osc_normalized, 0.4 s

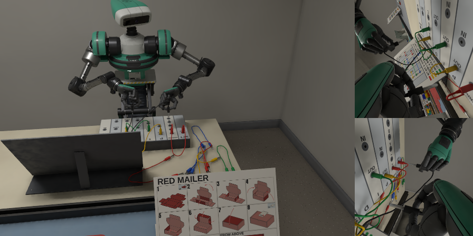R 586 -7 208, 82 12 -56, -13 99 2, 2, tips 17 34 106, 18 57 108, 6 45 63, -10 43 56, -22 42 50. L 590 175 187, 91 -3 -42, 3 100 -3, 1, tips 18 -34 106, 18 -57 108, 6 -45 63, -10 -42 56, -22 -42 51. Base. Camera 2025 46 924, -87 11 -48, 12 99 0

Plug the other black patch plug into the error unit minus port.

[-0.009, 0.136, -0.290, -0.026, 0.161, 0.062, 1.00, 0.000, 0.000, 0.000, 0.000, 0.000, 0.000, 0.000, 0.000, 0.000, 0.000, 0.000, 0.000, 0.000, 0.000, 0.000, -0.005, 0.065, -0.343, -0.010, -0.007, 0.044, 1.00, 0.000, 0.000, 0.000, 0.000, 0.000, 0.000, 0.000, 0.000, 0.000, 0.000, 0.000, 0.000, 0.000, 0.000, 0.000, 0.000, 0.000, 0.000]
